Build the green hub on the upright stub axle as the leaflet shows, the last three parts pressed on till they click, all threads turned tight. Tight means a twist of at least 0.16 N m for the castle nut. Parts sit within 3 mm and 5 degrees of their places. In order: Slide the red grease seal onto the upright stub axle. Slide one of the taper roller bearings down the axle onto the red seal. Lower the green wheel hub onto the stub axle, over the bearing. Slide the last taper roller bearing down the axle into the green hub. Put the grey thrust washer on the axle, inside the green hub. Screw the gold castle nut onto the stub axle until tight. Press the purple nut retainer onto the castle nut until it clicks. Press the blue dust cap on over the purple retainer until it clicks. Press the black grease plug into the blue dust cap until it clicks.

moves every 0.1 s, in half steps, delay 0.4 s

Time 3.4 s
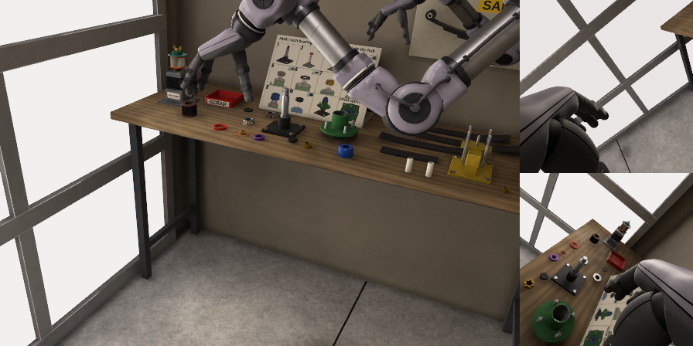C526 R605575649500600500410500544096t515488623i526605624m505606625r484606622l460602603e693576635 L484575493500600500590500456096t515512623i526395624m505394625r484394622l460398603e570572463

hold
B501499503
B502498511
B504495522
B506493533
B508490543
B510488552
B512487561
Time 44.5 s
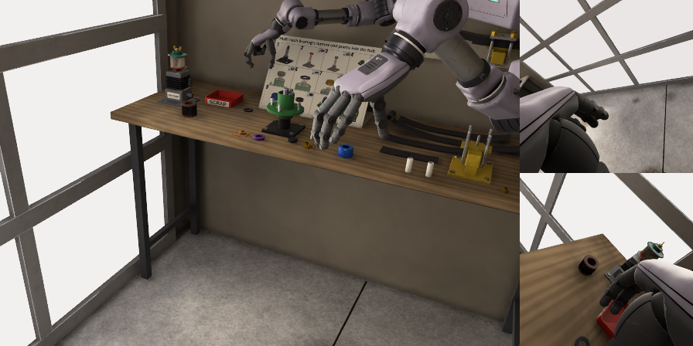C526 R503613704500600501400500508054t515512624i524581625m505581625r489540566l473538559e608560698 L540575441500600500597500525096t515512623i526395624m505394625r484394622l460398603e625572473

hold
hold
hold
hold
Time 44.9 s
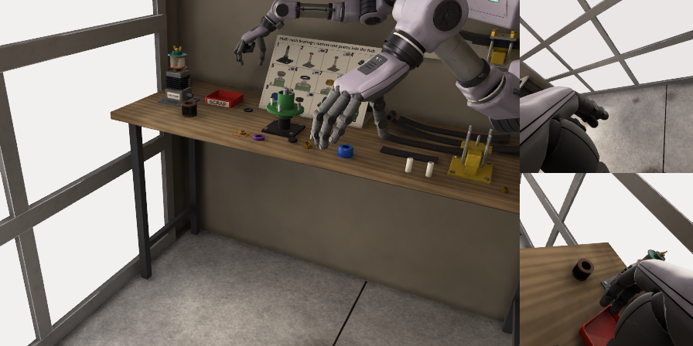C526 R496614715498600499400498493054t515512624i524581625m505581625r489540566l473538559e599559695 L540575441500600500597500525096t515512623i526395624m505394625r484394622l460398603e625572473

R500502500
R500510500e498508498 L500508500e500508500
R500524500e498524498 L500524500e500524500
R500538500e498538498 L500540500e500538500
R500550500e496546496 L500552500e502546502
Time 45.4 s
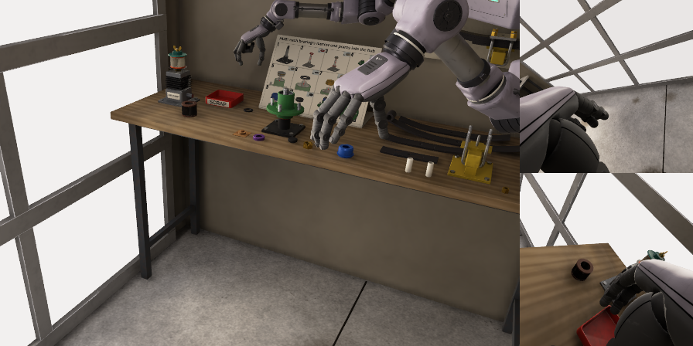C526 R496614715498600500400498493054t515512624i524581625m505581625r489540566l473538559e599559694 L540575441500600500597500525096t515512623i526395624m505394625r484394622l460398603e625572473

R500548500e496544496 L500550500e504544502
R500542500e498540498 L500542500e502540500
R500536500e500538500 L500536500e500538500
R500536500e500538502 L500534500e498538500
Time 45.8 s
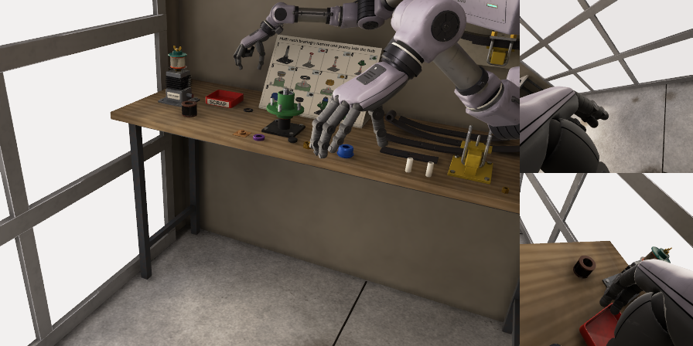C526 R496621715498600500400498493054t515512624i524581625m505581625r489540566l473538559e598567694 L540582441500600500597500525096t515512623i526395624m505394625r484394622l460398603e626579473

R500538502e498540500 L500538500e498540500
R500536500e498538502 L500536500e498540500
R500528500e502536506 L500528500e496536498
Re502518506 Le496520498
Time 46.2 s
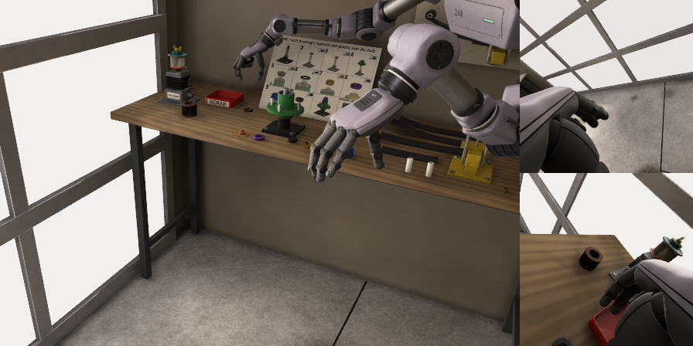C526 R496630715498600500400498493054t515512624i524581625m505581625r489540566l473538559e598576693 L540591441500600500597500525096t515512623i526395624m505394625r484394622l460398603e626588473

L500502500
hold
hold
hold
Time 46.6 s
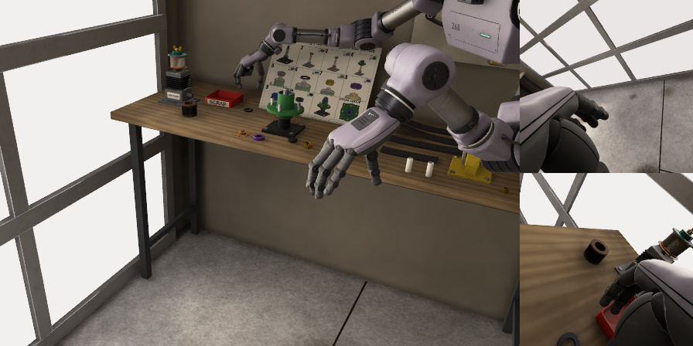C526 R496637715498600500400498493054t515512624i524581625m505581625r489540566l473538559e599582694 L540598441500600500597500525096t515512623i526395624m505394625r484394622l460398603e625595473

hold
Rt500497501i500504501m500495499
Rt500490501i501511502m500482489
Rt500482500i502518500m500469472
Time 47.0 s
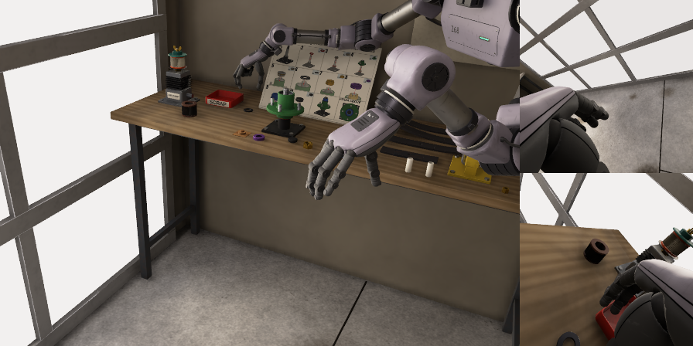C526 R496637715498600500400498493054t515512624i524581625m505581625r489540566l473538559e599582694 L540598441500600500597500525096t515512623i526395624m505394625r484394622l460398603e625594473

Rt500481498i502518498m500471459
Rt500486498m500483468
hold
Rm500498493
Rm500500494
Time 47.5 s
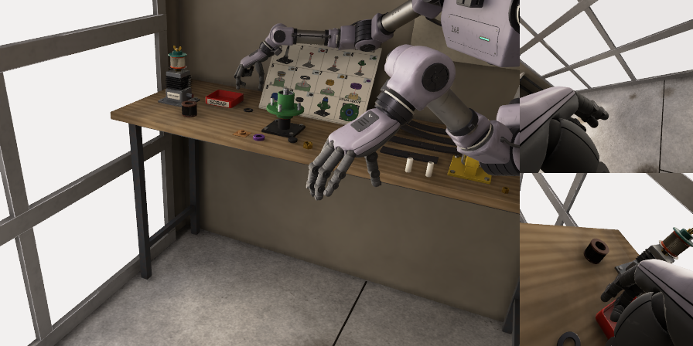C526 R496637715498600500400498493063t515498625i525597626m505554604r489540566l473538559e599582694 L540598441500600500597500525096t515512623i526395624m505394625r484394622l460398603e625594473

hold
R500504500t500507501i499494501
R500514500t500511501i499491501
R500528500t500512501i499489501
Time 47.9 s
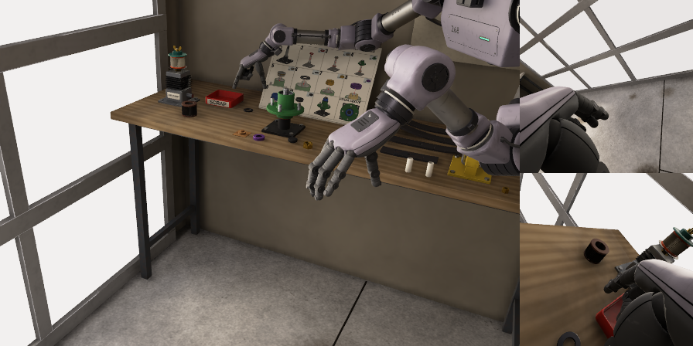C526 R496637715498600500400498493071t515488623i526605625m505543578r489540566l473538559e599582694 L540598441500600500597500525096t515512623i526395624m505394625r484394622l460398603e625594473

R500550500t500511498i499490499
R500566500t500511493i499490495
R500576498t500511489i499490490
R500570500t500510487i499491487
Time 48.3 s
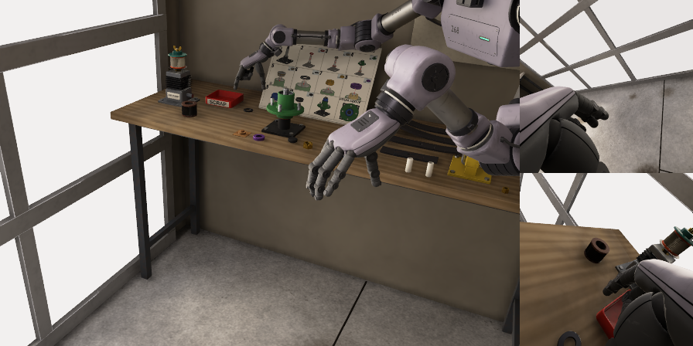C526 R496639715498600500400498493059t515497624i525597626m505544574r489540566l473538559e598583693 L540598441500600500597500525096t515512623i526395624m505394625r484394622l460398603e625594473

R500548500t500503493i500497493
R500528500t500502495i500497494
R500512502t501503500i500497499
Rt500500499i500500499
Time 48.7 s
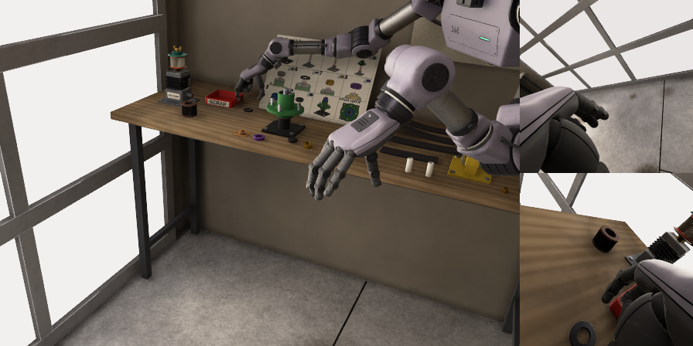C526 R496653715498600499400498493036t515512615i524582618m505544574r489540566l473538559e593588685 L540598441500600500597500525096t515512623i526395624m505394625r484394622l460398603e625594473

Rt500502500i500499500
Rt500506499i499494498m500500498r500500498l500500499
R500502500t500499500i500501500m500500499r500499500
R496506500t500500499i500500499m500500501r500500501l500500501
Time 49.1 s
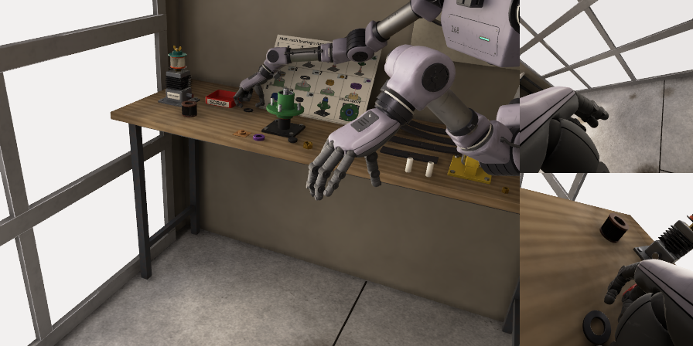C526 R496658715498600500400498493029t516516610i524577611m505544574r489540566l473538559e591588683 L540598441500600500597500525096t515512623i526395624m505394625r484394622l460398603e625594473

R494510500t500497499i500503499m500500501l500500501
R496512500i500501499
R500514500i500501500
R500514500
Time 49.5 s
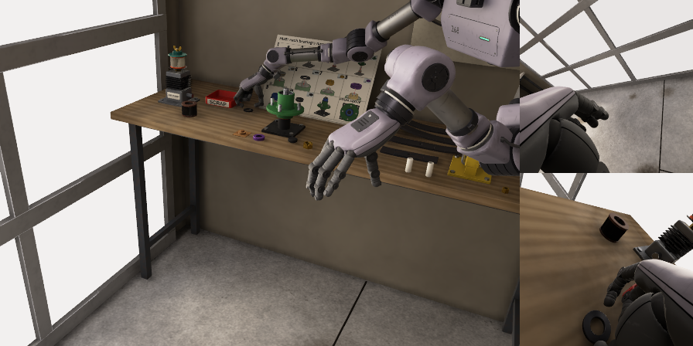C526 R496659715498600500400498493027t515518609i524576610m505544573r489540565l473538558e590588682 L540598441500600500597500525096t515512623i526395624m505394625r484394622l460398603e625594473

R500510498
hold
R500502500
hold
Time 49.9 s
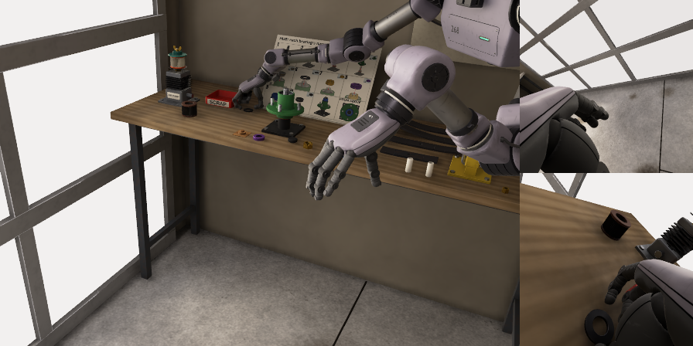C526 R496662715498600500400498493029t515516608i524577609m505544574r489540566l473538559e587588680 L540598441500600500597500525096t515512623i526395624m505394625r484394622l460398603e625594473

Rt500500501
Rt500502500i500498500
Rt500504500i500495500
hold
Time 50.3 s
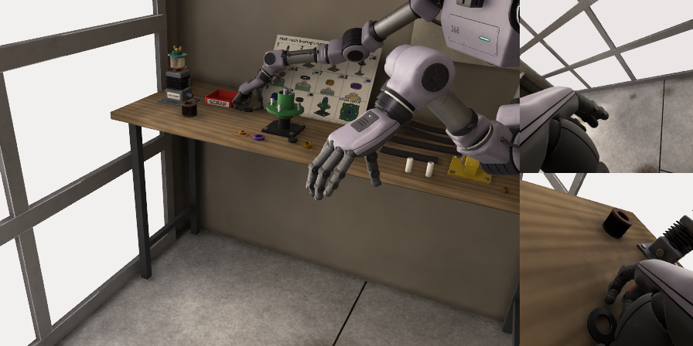C526 R495662715498600500400498493029t516516608i524577609m505544574r489540566l473538559e586588680 L540598441500600500597500525096t515512623i526395624m505394625r484394622l460398603e625594473

Rt500505500i500495500
Ri500495500 L500500500
Rt500503500i500495500
Rt500503500i500495500
Rt500500501i500499499
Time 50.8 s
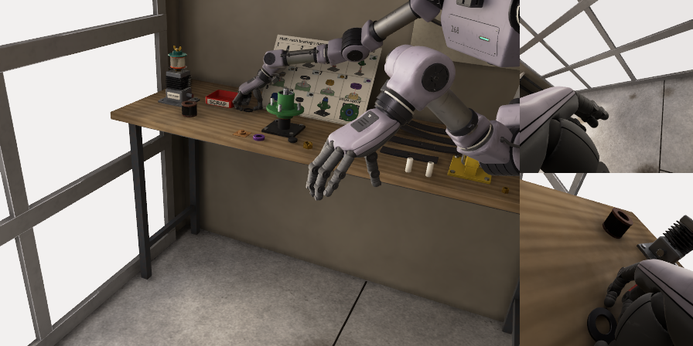C526 R495662715498600500400498493023t516520608i523572609m505544574r489540566l473538559e586588680 L540598441500600500597500525096t515512623i526395624m505394625r484394622l460398603e625594473

Rt500502500i500498499m500500497r500500497l500500498
R502502500
R502500500t501504499i500496499m500500497r500500497l500500497
R502496500m500500497r500500497
